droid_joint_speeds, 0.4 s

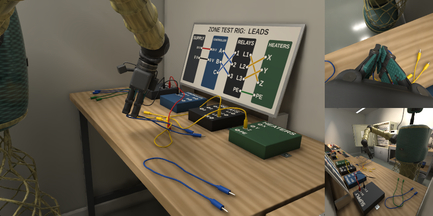R joints 140 63 25 129 119 65 -103, 486 -308 947, -27 22 -94, 57 82 2, 3. Torso joints 652. Base. Camera 194 -1133 1230, 42 86 -30, 90 -44 0

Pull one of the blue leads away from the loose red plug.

[0.17, 0.11, 0.11, 0.12, 0.54, 0.01, 0.44, 1.00, 0.000, 0.000, 0.000, 0.000]
